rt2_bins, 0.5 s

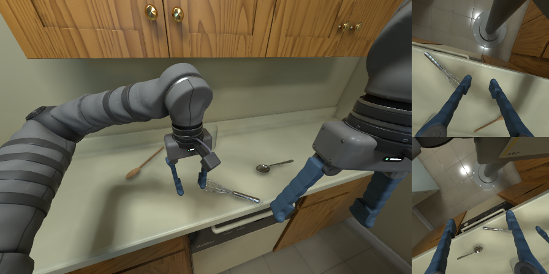R 268 -163 304, 1 1 -100, -7 100 1, 124. L 360 86 226, 1 2 -100, -48 88 1, 46. Camera 109 12 536, 85 11 -52, 13 -99 0

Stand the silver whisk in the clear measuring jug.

0 128 128 128 128 128 128 0 173 70 82 130 125 201 161
